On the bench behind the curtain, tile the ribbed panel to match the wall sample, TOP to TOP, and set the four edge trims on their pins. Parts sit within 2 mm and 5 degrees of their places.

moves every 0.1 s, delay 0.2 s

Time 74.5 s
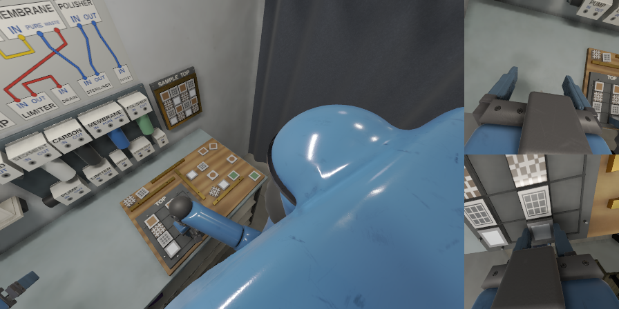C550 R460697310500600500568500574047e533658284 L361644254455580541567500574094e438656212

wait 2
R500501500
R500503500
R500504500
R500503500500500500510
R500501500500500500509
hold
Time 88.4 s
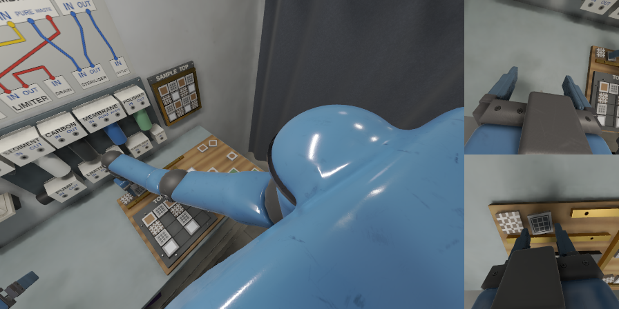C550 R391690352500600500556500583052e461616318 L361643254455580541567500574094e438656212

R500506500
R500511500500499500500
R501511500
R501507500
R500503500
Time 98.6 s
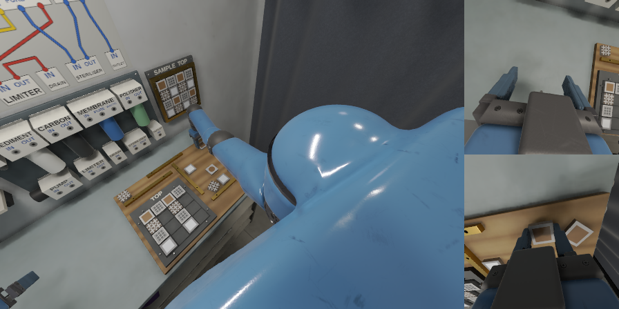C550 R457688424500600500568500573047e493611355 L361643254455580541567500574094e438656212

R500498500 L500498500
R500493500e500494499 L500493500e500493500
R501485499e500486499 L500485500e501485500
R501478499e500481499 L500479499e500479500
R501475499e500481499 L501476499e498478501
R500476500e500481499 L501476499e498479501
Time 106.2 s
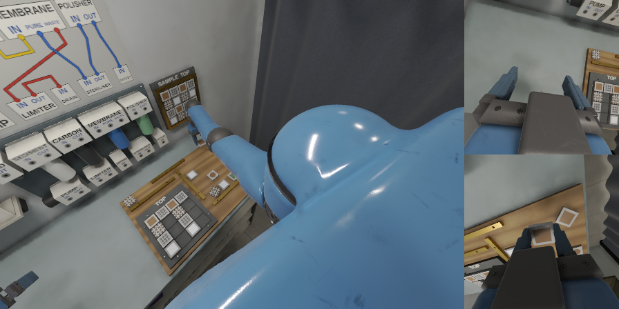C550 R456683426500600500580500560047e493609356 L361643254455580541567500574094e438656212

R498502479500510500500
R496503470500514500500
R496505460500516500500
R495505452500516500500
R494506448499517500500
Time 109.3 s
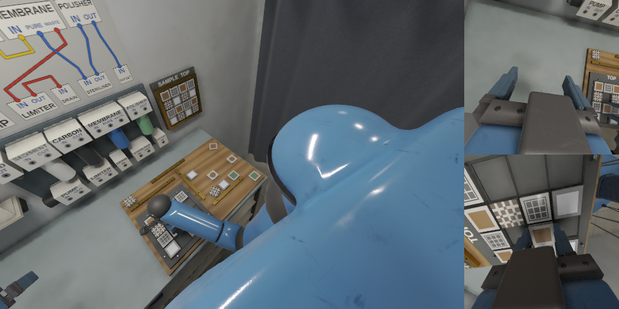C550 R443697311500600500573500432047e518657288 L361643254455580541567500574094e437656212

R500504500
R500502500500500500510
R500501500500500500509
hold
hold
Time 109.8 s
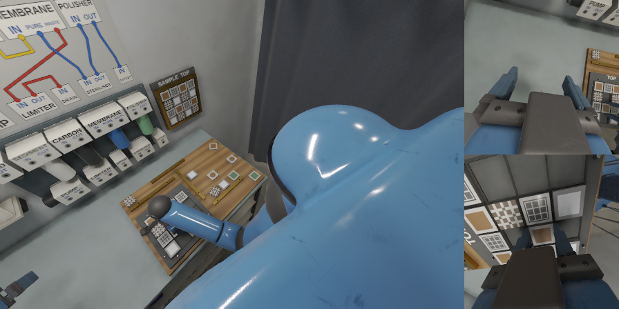C550 R443698311500600500573500432051e518657288 L361643254455580541567500574094e437656212

R500499500
R500493500
R501487501
R502489507500498500500
R504494514500495500500
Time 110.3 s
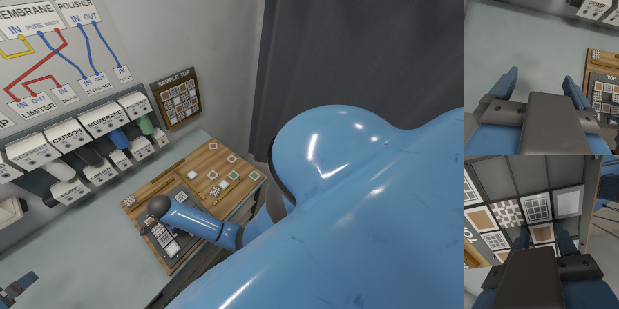C550 R443695311500600500574500432056e517657289 L361643254455580541567500574094e438656212

R506497525500493500500
R509498535500491500500
R512498544500490500500
R513497550500490500500
R513495552501490500500
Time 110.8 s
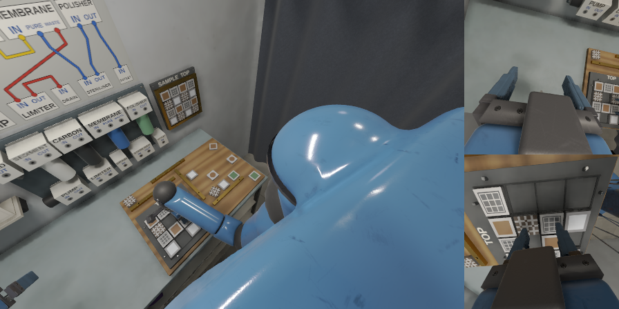C550 R448693330500600499584500445056e516657292 L361643254455580541567500574094e437656212

R514495553501490500500
R514495553501490500500
R514495553501490499500
R514495553501490499500
R513495553500490500500
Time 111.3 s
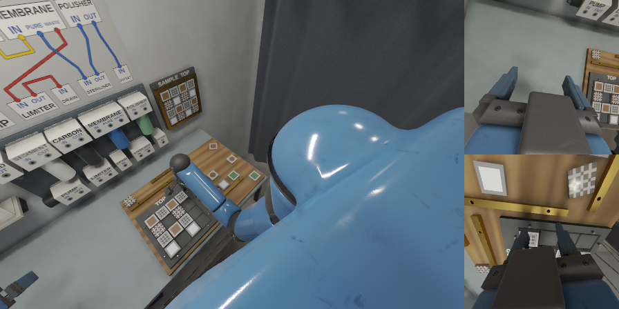C550 R455691359500600500593500462056e510654303 L361643254455580541567500574094e437656212

R513495553500490500500
R514495553501490500500
R514495553501490500500
R513495553501490500500
R513495553501490500500
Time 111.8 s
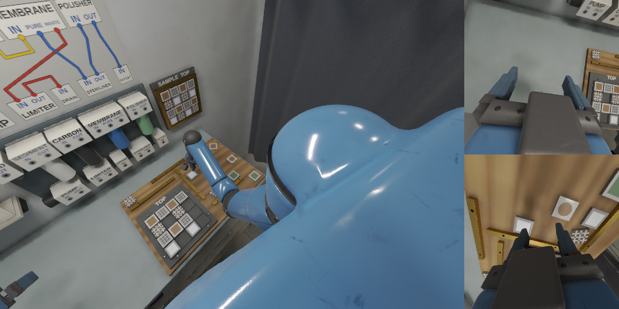C550 R462689386500600499598500479056e506647321 L361643254455580541567500574094e438656212

R513495553501490500500
R513495553501490500500
R513495552501491500500
R512495547501491500500
R510495541501491500500
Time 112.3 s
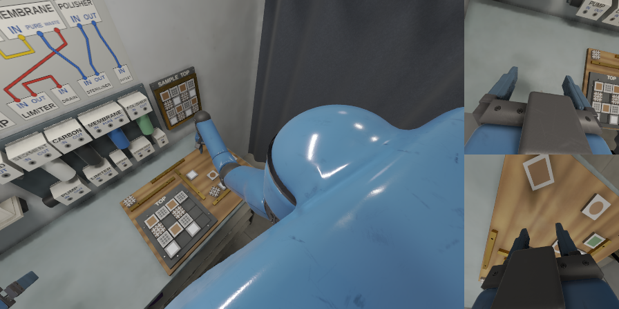C550 R469686415500600499600500498056e503631343 L361643254455580541567500574094e438656212

R507496531501493500500
R505497521501495500500
R502499512
R501499506500499500500
R500499502
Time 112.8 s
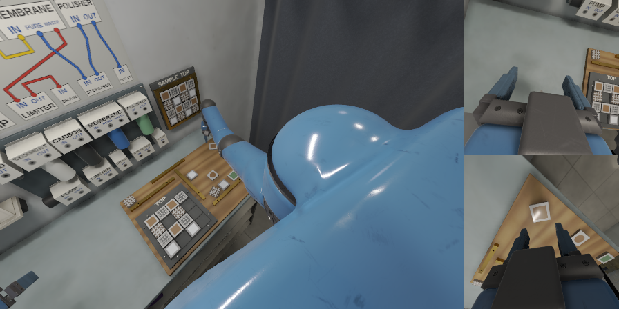C550 R473685430500600500600500510056e502615357 L361643254455580541567500574094e437656212

hold
hold
hold
R500502500 L500502500
R500509500e500510499 L500508500e500509500
R500517500e500520499 L500517500e499518500
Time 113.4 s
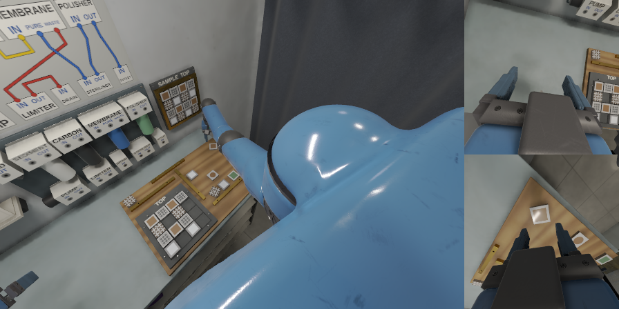C550 R473685431500600499599500510056e501613358 L361643254455580541567500574094e438656212

R500522500e500523499 L500522500e500522500
R500521501e500520500 L500522500e501521500
R500519500e500521499 L500519500e499520500
R500512500e500517499 L500512499e498514501
hold
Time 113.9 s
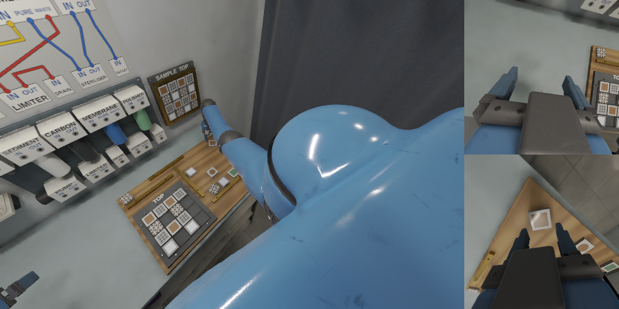C550 R473685431500600499599500510056e502614358 L361644254455580541567500574094e438657212

hold
hold
hold
hold
R500506500
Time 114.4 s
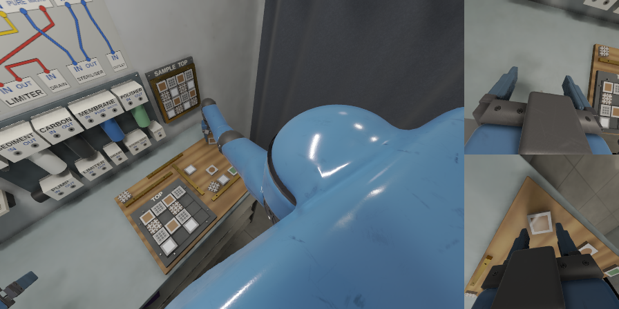C550 R473685431500600500599500510056e502613358 L361643254455580541567500574094e437656212

R500511499
R500510499
R500507500
hold
hold
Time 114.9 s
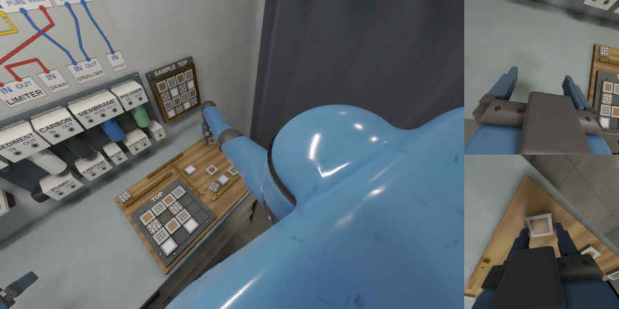C550 R473689431500600499599500510056e501611359 L361643254455580541567500574094e437656212

R500500500
R500500500500500500460
R500500500500500500460
R500500500500500500460
hold
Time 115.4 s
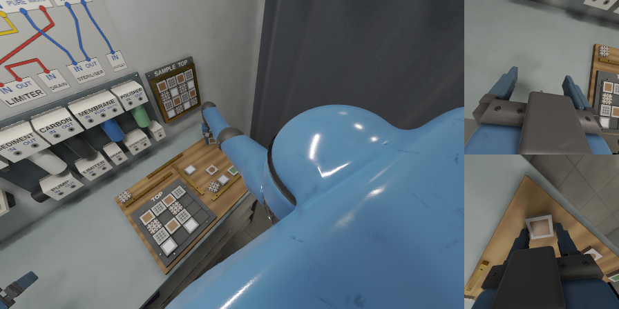C550 R473689431500600499599500510056e501610359 L361643254455580541567500574094e437656212

R500500499500500500490
R500500499500500500490
R500500500500500500490
hold
hold
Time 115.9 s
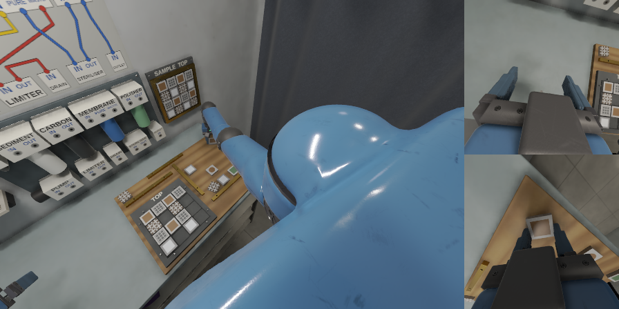C550 R472689431500600499599500510047e501610359 L361643254455580541567500574094e437656212

hold
hold
R500497500e500500497 L500497500
R500491500e500494498 L500490500e500491500
R500483500e500486498 L500483500e500483500
R500476500e500483498 L501478500e499479500
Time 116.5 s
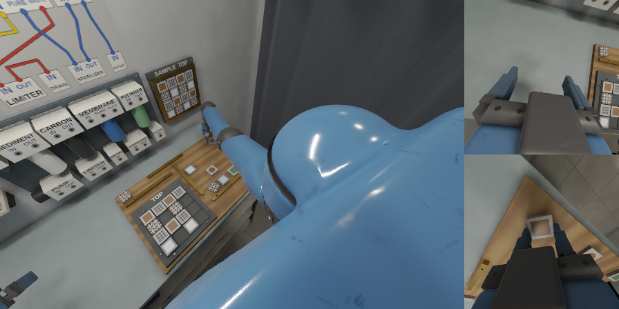C550 R473689431500600499599500510047e501611359 L361643254455580541567500574094e437655212

R501476499e501483498 L501477499e498479501
R501480499e500481499 L500480499e500480500
R500487500e499479501 L500487500e504483498
hold
hold
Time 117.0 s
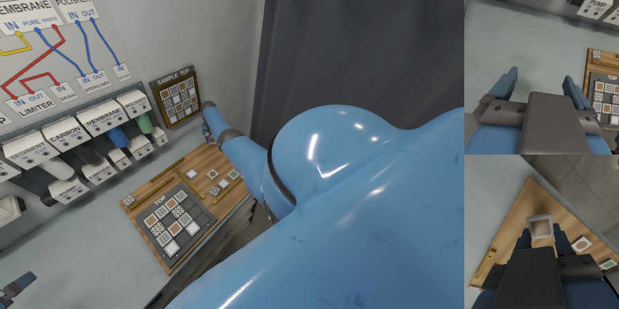C550 R473689431500600500599500510047e501612359 L361643254455580541567500574094e437656212

hold
hold
hold
R499499493500502500500
R498500486500505500500
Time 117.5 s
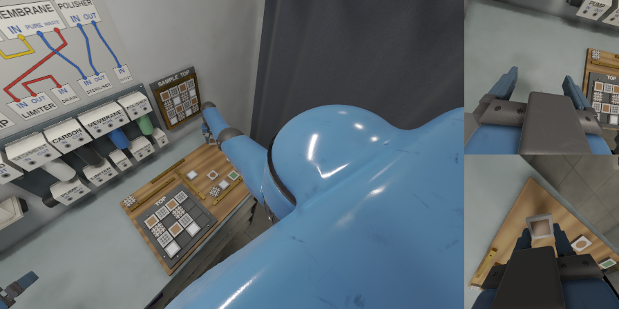C550 R473689431500600500599500510047e501611359 L361643254455580541567500574094e438656212

R497502475500508500500
R495502466500510500500
R494503457500511500500
R493503451500511500500
R492504448499511500500
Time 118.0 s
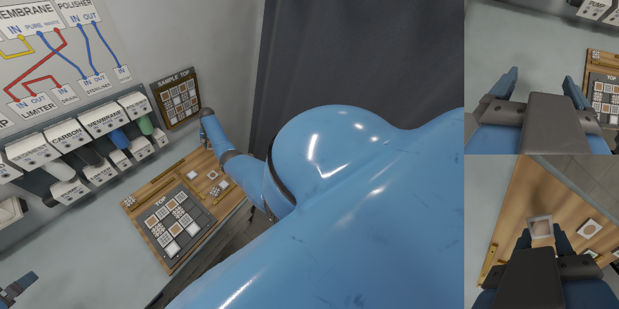C550 R470690416500600500600500494047e504632343 L361643254455580541567500574094e437656212

R493504448499511500500
R493504448499511500500
R492504448499511500500
R492504448499511500500
R492504448499511500500
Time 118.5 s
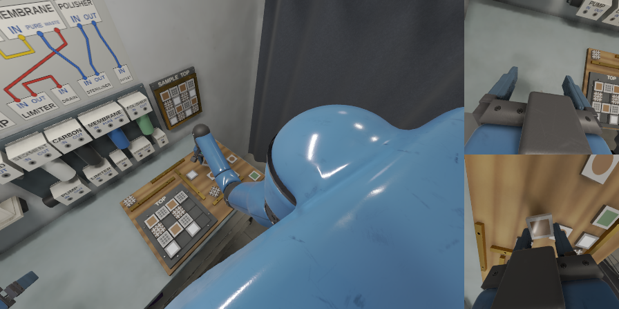C550 R466692385499600500596501471047e508648320 L361643254455580541567500574094e437656212

R492503448500511500500
R492502449500511500500
R493501449499511500500
R493501449499511500500
R492501448499511500500
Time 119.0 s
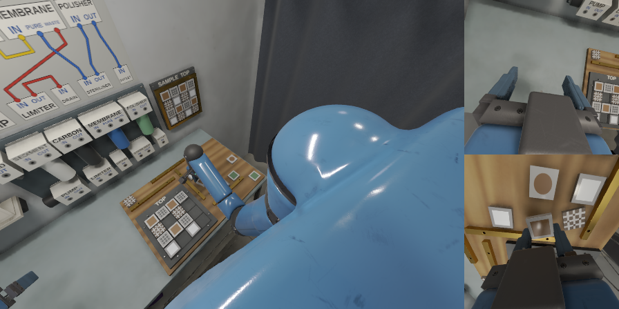C550 R463693359500600501589501454047e515655302 L361643254455580541567500574094e437656212

R492500450499511500500
R494501455499511500500
R495502461499510500500
R495503470499508500500
R496505479500505500500
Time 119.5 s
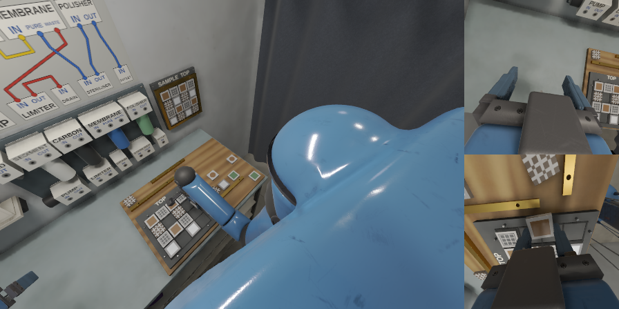C550 R459694332500600500576500435047e523658290 L361643254455580541567500574094e437656212

R498506488500503500500
R499505494
R500503498
R500501499
hold
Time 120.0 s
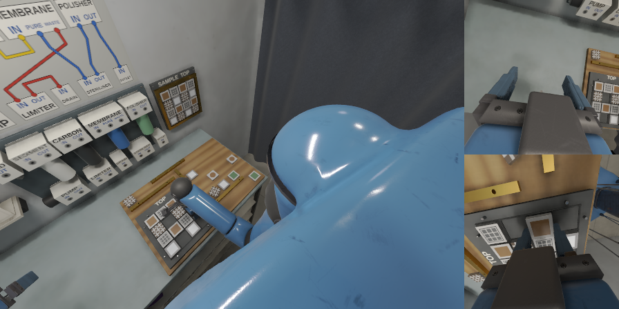C550 R458697327500600500573500432047e525658288 L361643254455580541567500574094e437656212

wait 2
R500502500
R499505500
R500504500
R500503500500500500510
R500501500500500500509
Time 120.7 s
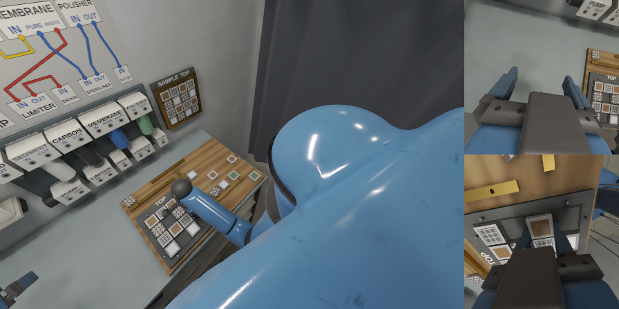C550 R458698327500600500573500432047e525658288 L361643254455580541567500574094e437656212

hold
hold
hold
R500500500
R500499500
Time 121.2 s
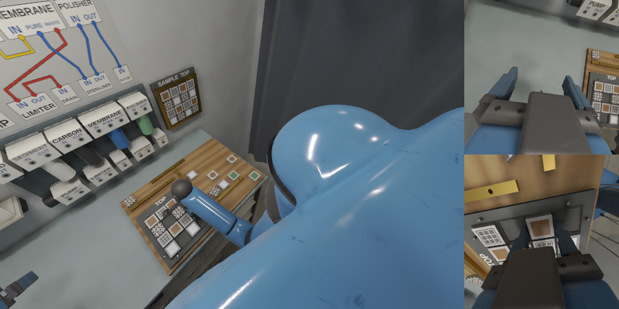C550 R458699327500600500573500432056e525658288 L361643254455580541567500574094e437656212

R500492500
R500486501
R499489506
R498494513
R496498522
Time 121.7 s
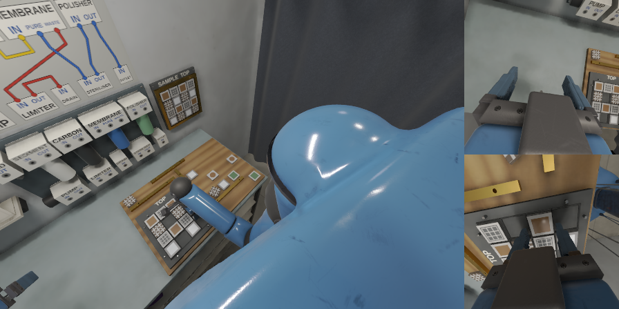C550 R458695328500600500574500432056e524658289 L361643254455580541567500574094e437656212

R494499531
R493500539
R492500544
R491499547
R491499547
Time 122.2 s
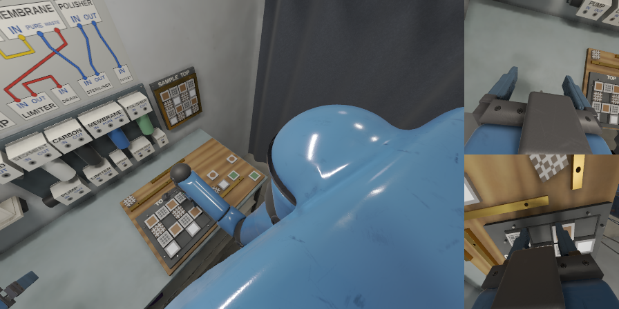C550 R454694349500600499574499432056e514656298 L361643254455580541567500574094e437656212

R491500547
R491500546
R493501542
R494503536
R495505527
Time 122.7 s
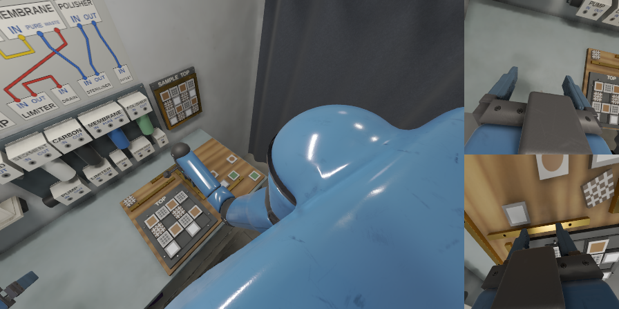C550 R449695371500600499574499432056e503649314 L361643254455580541567500574094e437656212

R496505518
R498504510
R499503506
hold
hold
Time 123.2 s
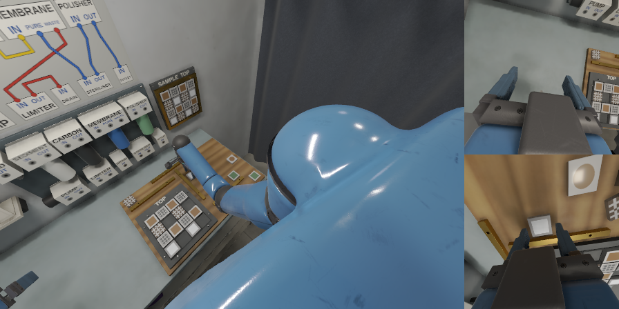C550 R447697381500600500573499432056e499645321 L361643254455580541567500574094e437656212

hold
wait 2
R500505499
R500511499500500501500
R500511500
R500508500
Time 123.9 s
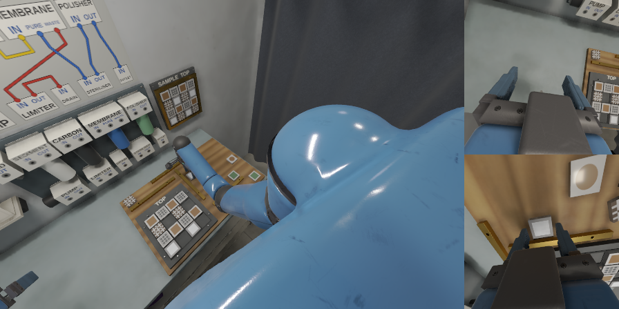C550 R447700381500600500573500432056e500645320 L361643254455580541567500574094e437656212

hold
hold
R500500500500500500460
R500500500500500500460
R500499500500500500460
hold
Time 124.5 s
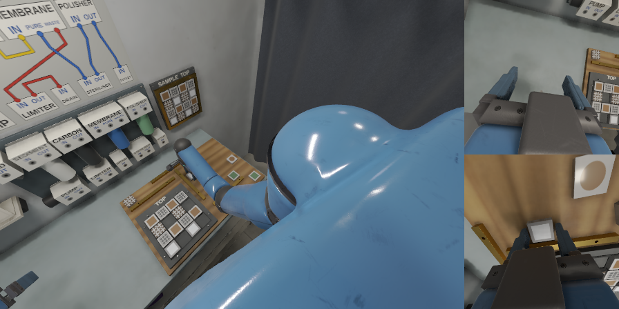C550 R447702381499600500573500432056e500645320 L361643254455580541567500574094e437656212

R501500500500500500460
R500500500500500500490
R500498500500500500490
R500490500500500500490
R500482499
R499481494
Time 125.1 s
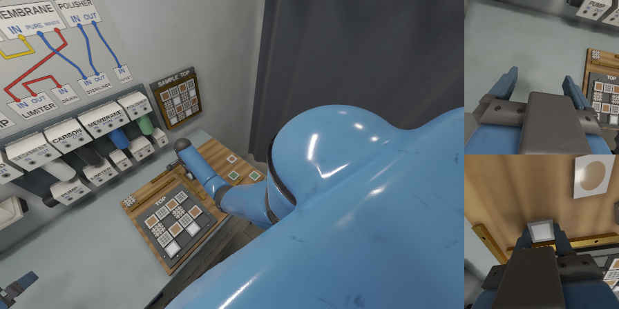C550 R447700381500600500573500432047e499645320 L361643254455580541567500574094e437656212

R497484487
R495491478
R493497470
R490500462
R489500457
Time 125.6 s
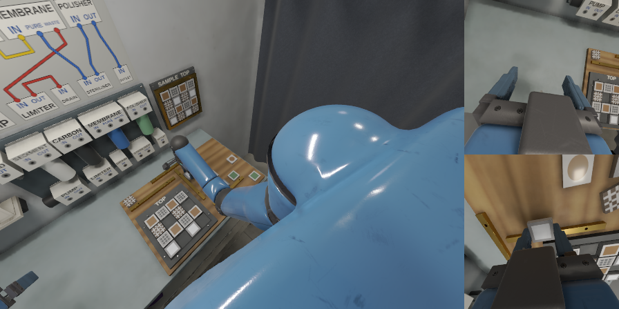C550 R445694372500600500573500432047e500648315 L361643254455580541567500574094e437656212

R489500455
R489500454
R489500454
R488499455
R488499455
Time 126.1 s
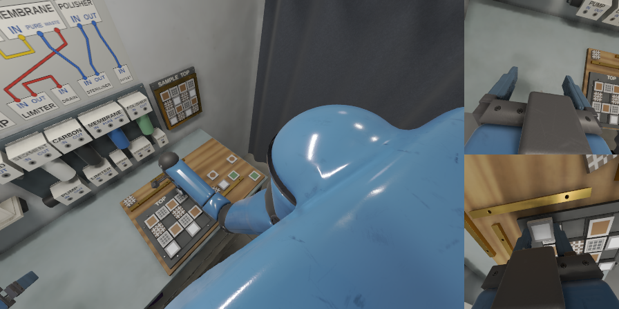C550 R440694349500600500573500432047e504652303 L361643254455580541567500574094e437656212

R489500455
R490501459
R491501465
R493502474
R496505482
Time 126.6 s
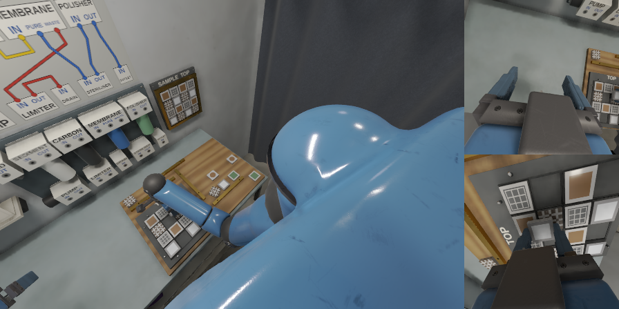C550 R434694325500600500573500432047e505654295 L361643254455580541567500574094e437656212

R498506489
R499505495
R499503498
hold
hold
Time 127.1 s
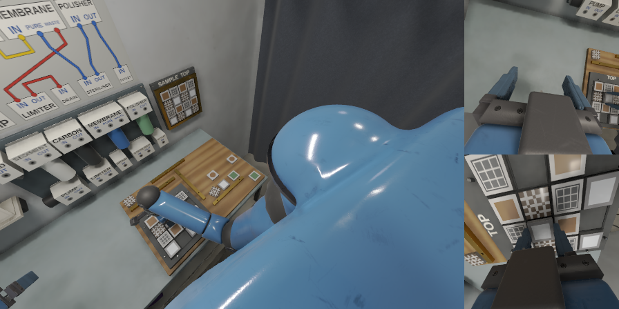C550 R432696318500600500573500432047e506655293 L361643254455580541567500574094e437656212

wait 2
R500500500
R500502500500500500510
R500501500500500500505
R500500500
hold
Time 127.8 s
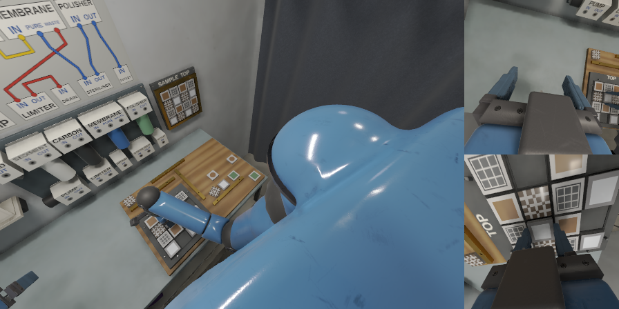C550 R432697318500600500573500432047e506654293 L361643254455580541567500574094e437656212

R500499500
R500495500
R501492500
R505493503500498500500
R510495508500497500500
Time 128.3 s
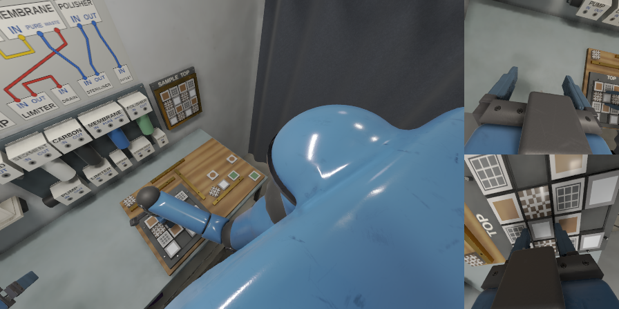C550 R432695318499600500573500432052e506654293 L361643254455580541567500574094e437656212

R517498514500495500500
R524499519500494500500
R531500524500493500500
R535500527500493500500
R536500528500493499500
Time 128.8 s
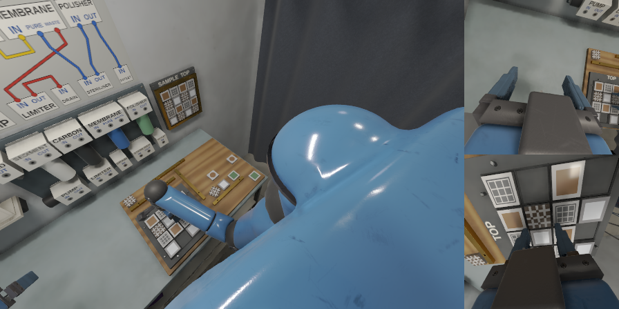C550 R443694327499600499580500440052e512656293 L361643254455580541567500574094e438656212

R536500529501493499500
R536500529501493500500
R536500529500493500500
R536500529500493499500
R535500529501493499500
